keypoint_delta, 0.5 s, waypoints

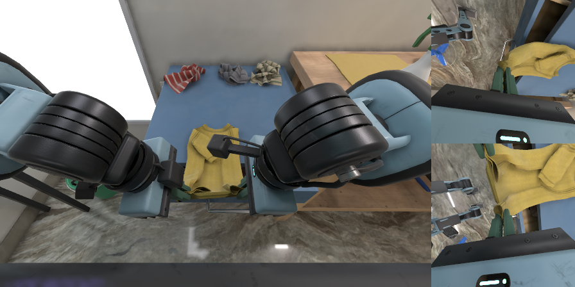R 55 322 130, -23 97 11, 0 -11 99, 5. L -64 322 128, 35 93 10, 0 -11 99, 4. Base. Head 0 52. Camera 569, 0 79 62, 100 0 0

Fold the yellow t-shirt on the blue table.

R500466550500500482500504473 L500466550500504474500499483 B500500500
